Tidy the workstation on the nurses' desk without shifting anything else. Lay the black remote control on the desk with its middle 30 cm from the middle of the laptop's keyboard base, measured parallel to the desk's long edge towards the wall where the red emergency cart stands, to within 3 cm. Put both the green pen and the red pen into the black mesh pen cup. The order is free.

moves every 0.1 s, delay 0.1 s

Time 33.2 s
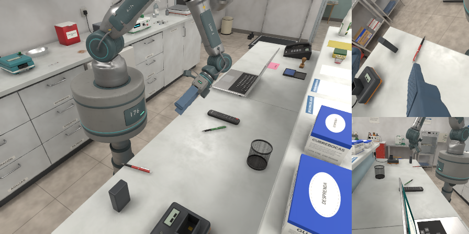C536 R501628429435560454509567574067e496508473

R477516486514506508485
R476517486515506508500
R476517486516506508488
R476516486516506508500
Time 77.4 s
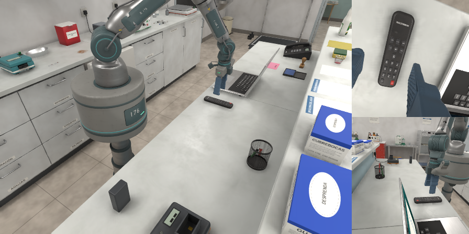C536 R567656532506599509554490584067e505520511

R498466500
R498476500
R499488499
hold
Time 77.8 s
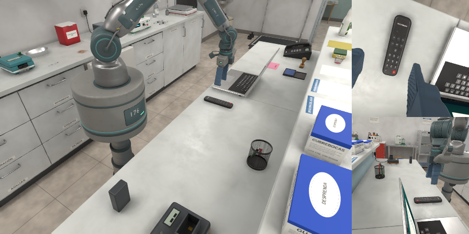C536 R567643532506599509554490584067e499512510

hold
hold
R498498500
hold
hold
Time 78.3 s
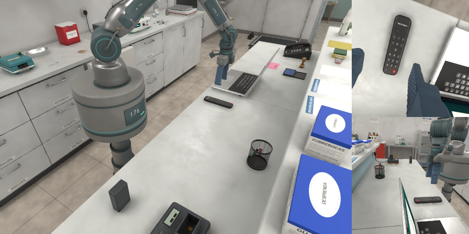C536 R567643532505599509554490584067e499512510

hold
hold
hold
hold
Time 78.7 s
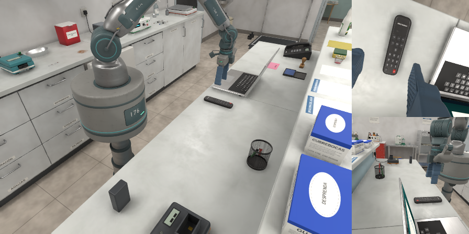C536 R567643532505599509554490584067e498512510

hold
hold
hold
hold
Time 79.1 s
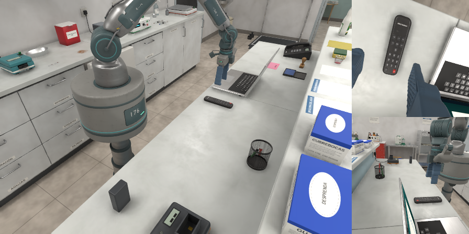C536 R567643532505599509554490584067e498512510

done
